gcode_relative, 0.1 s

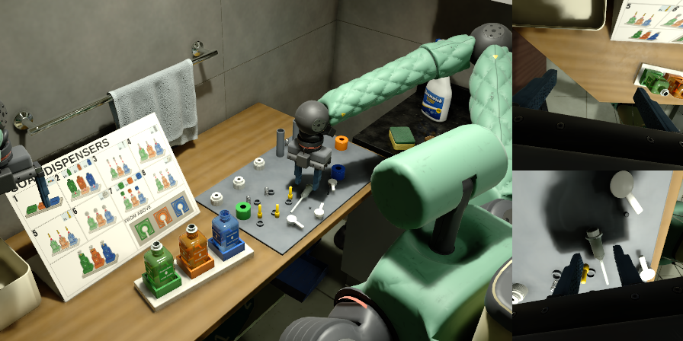R 580 -173 876, 0 2 -100, -94 -35 0, 44. L 598 558 1137, 0 0 -100, 0 -100 0, 110. Camera -268 643 1776, 64 -48 -59, -60 -80 -1

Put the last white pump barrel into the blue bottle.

T1 G91 G1 X3.0 Y-9.7 Z3.4 A3.8 B1.3 C0.0 S44.0
T2 G91 G1 X-0.4 Y-0.1 Z0.3
